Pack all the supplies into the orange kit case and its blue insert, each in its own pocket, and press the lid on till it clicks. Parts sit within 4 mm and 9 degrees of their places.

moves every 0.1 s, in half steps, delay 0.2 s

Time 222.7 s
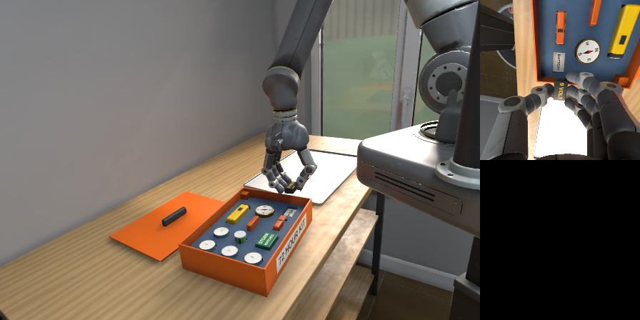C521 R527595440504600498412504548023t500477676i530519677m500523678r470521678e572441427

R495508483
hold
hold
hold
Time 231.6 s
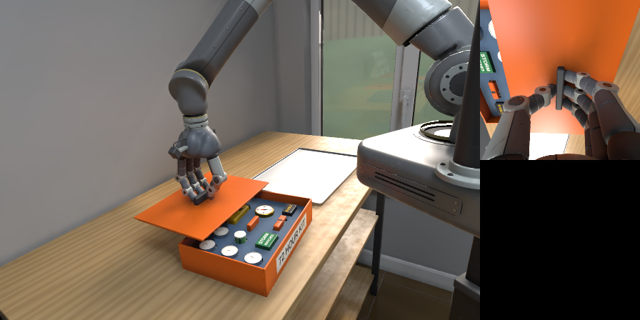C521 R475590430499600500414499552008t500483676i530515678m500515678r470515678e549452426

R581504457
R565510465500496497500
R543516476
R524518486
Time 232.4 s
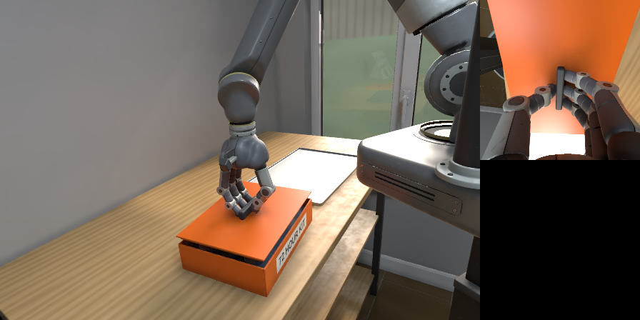C521 R499594417500600500412500548008t500483676i530515678m500515678r470515678e557445420

R500498500
hold
hold
hold
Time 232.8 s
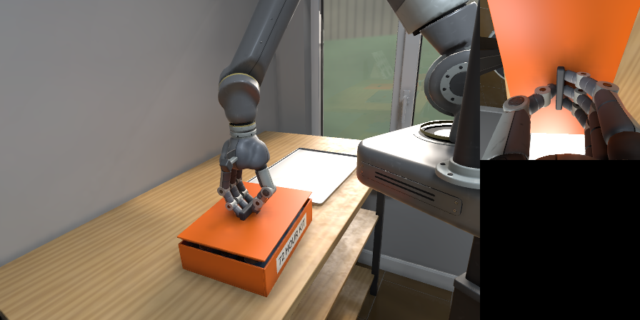C521 R499594417500600500412500548008t500483676i530515678m500515678r470515678e556445420

R500504500
R500508500
R500510500502500501500
R500510500
R501510498
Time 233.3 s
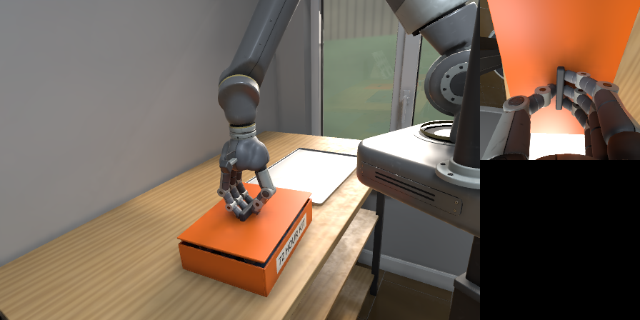C521 R499596417500600500413500548008t500483676i530515678m500515678r470515678e555446420

R500508500
R500504500
hold
R500500500
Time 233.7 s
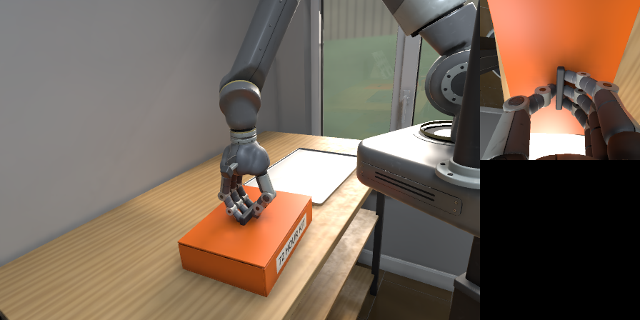C521 R499598417500600501412500548008t500483676i530515678m500515678r470515678e554447420

hold
hold
R500502500
R500508500
R500512500
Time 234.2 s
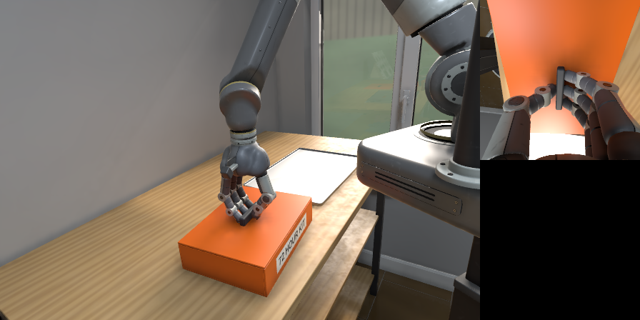C521 R499598417500600501412500548008t500483676i530515678m500515678r470515678e553447420

R500516500
R500520500
R500522500
hold
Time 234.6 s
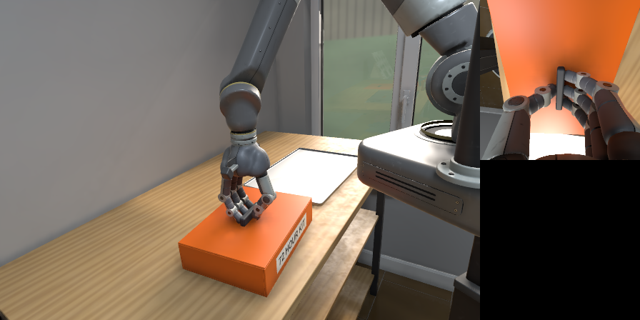C521 R499599417500600500412500548008t500483675i530515678m500515678r470515678e553447421

R500520500
R500514500
R500508500
R500500500
R500492500
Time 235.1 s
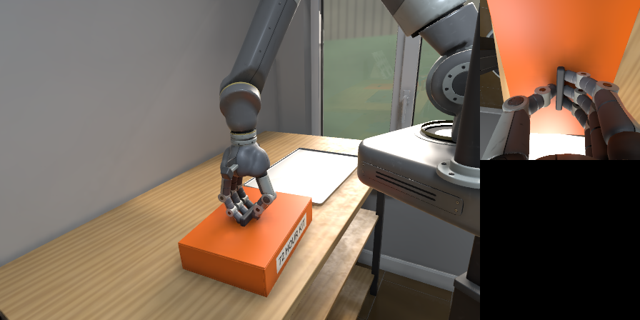C521 R499599417500600500412500548008t500483675i530515678m500515678r470515678e553447421

hold
R500492500
hold
hold
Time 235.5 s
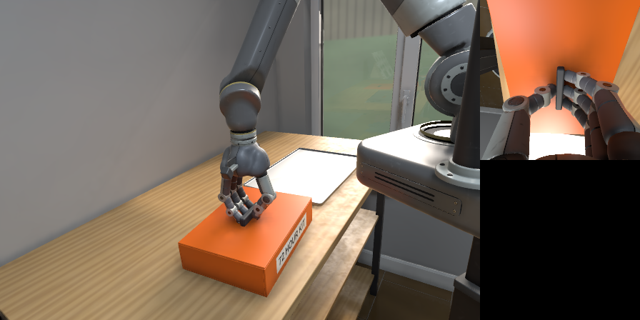C521 R499599417500600501412500548008t500483676i530515678m500515678r470515678e553447420

R500496500t500511496i500495498m500495498r500495498
R500500500t500501500i500500501m500500501r500500501
Rt500499500i500502500m500502500r500502500
Rt500497500i500503500m500503500r500503500
Rt500497499i500504499m500504499r500504499
R501500498t500494500i500507500m500507500r500507500
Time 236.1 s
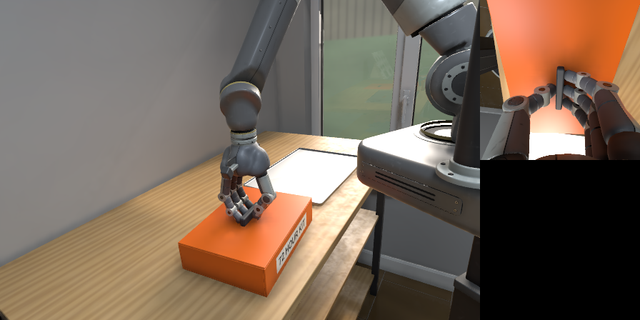C521 R499598417500600501412499548012t500481676i530516678m500516678r470516678e553447420

R503488500t500494500
R503474500t500496500
R500452500
R500432500
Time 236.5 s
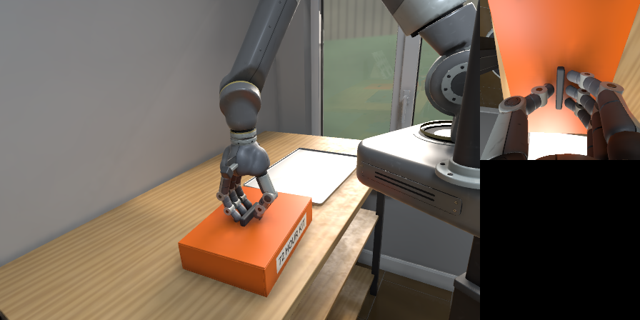C521 R499597417500600501412499548024t500475676i530523678m500523678r470523678e556445420

R500416500
R500408500t500496500i500504500m500504500r500504500
R500410500498500499500t500491500i500510500m500510500r500509500
R500416500t500491500i500509500m500509500
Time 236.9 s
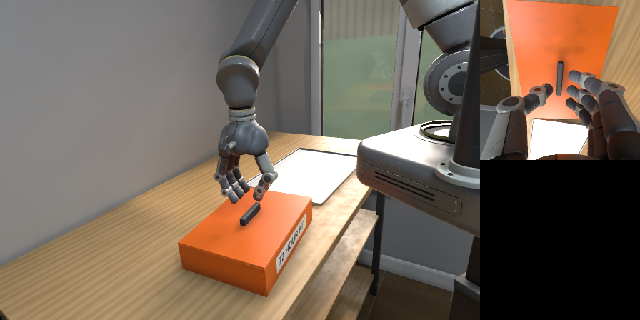C521 R499580417499600501413499548026t500474676i530524678m500524678r470524678e568438414

R500430500r500506500
R500444500
R499462502
R499478502
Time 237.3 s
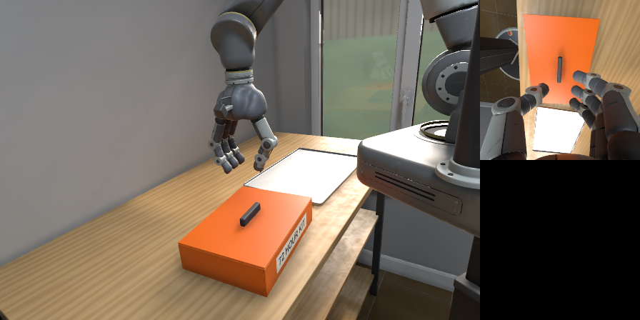C521 R499563417499600501412499548044t500465676i530533678m500533678r470532678e578433408

R500490500
hold
hold
hold
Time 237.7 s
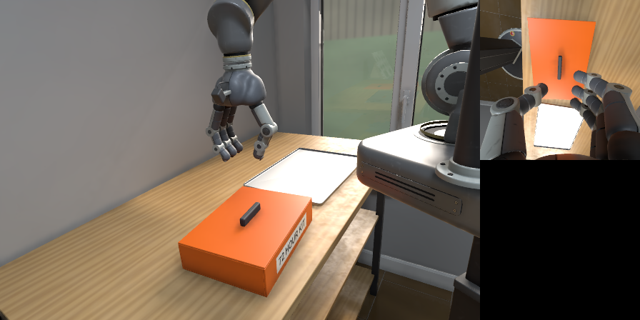C521 R499559417500600500412500548045t500465676i530533678m500533678r470533678e580433406

hold
hold
hold
hold
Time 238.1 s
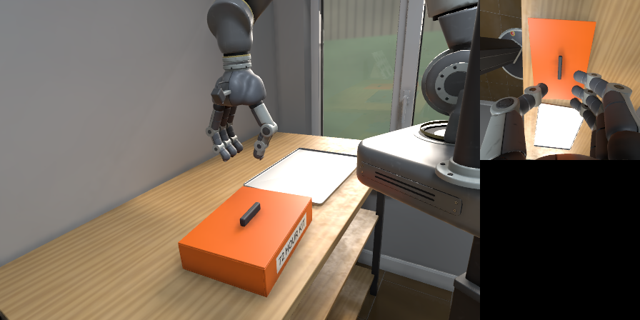C521 R499559417500600500412500548045t500465676i530533678m500533678r470533678e579433407

hold
hold
hold
hold
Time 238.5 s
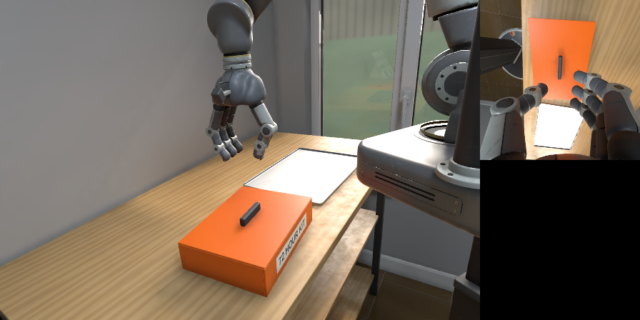C521 R499559417500600500412500548045t500465676i530533678m500533678r470533678e579433407

done
